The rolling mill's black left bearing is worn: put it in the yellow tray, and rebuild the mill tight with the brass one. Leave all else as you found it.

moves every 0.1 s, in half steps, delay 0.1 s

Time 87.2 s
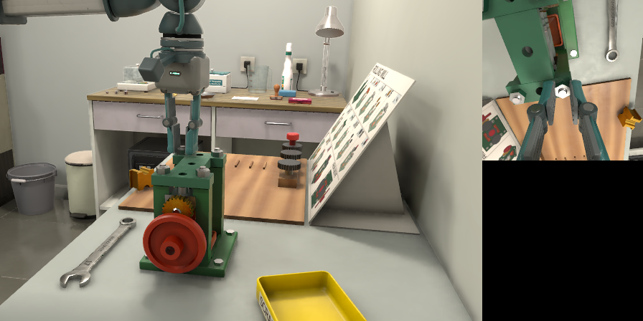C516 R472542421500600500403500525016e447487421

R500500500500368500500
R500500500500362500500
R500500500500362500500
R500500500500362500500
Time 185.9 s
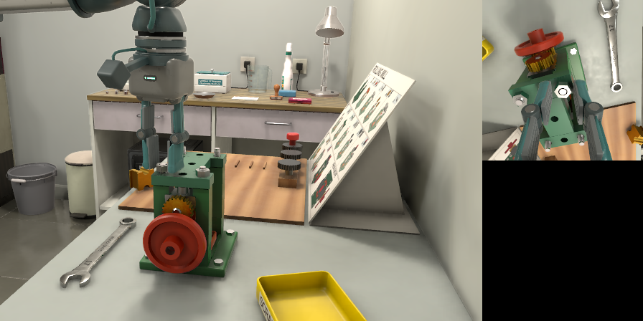C516 R469542396500600500412500547025e444486400

R500500500500566500500
hold
hold
R500500500500502500475
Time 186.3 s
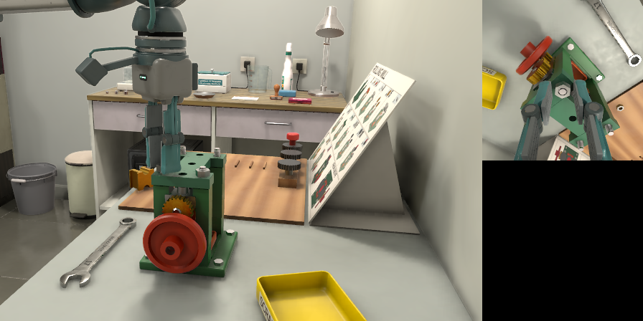C516 R469542396500600500436500576025e444486400

hold
hold
hold
hold
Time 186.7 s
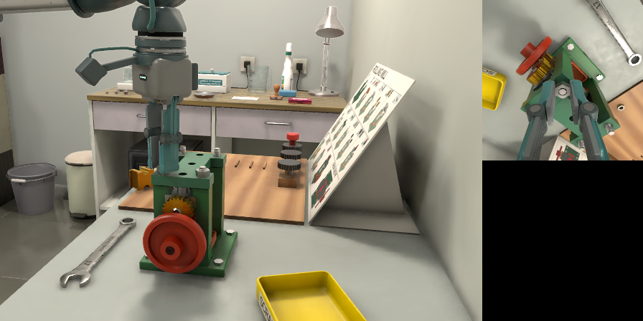C516 R469542396500600500436500577016e444486400

hold
hold
hold
R500500500500458500500
R500498500500416500500
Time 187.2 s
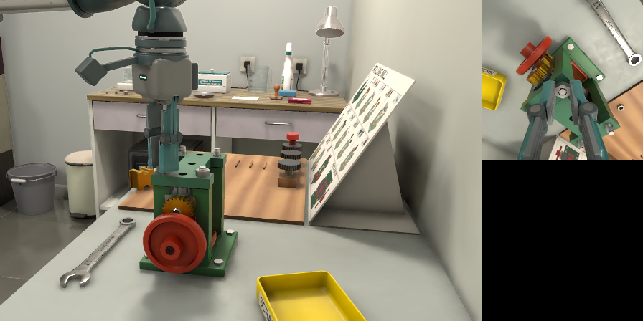C516 R469542396500600500435500576016e444486400

R500498500500380500500
R500498500500368500500
R500498500500362500500
R500498500500362500500
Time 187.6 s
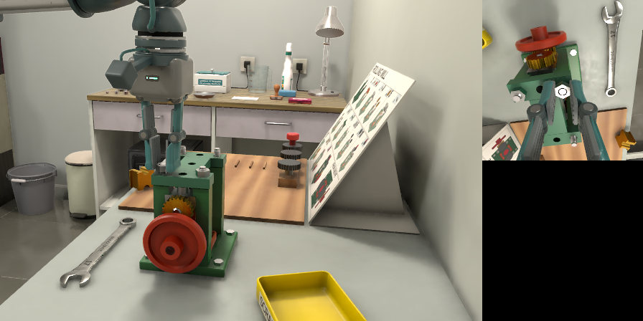C516 R468542396500600500402500518016e444486400

R500498500500362500500
R500498500500360500500
R500498500500360500500
R500498500500360500500
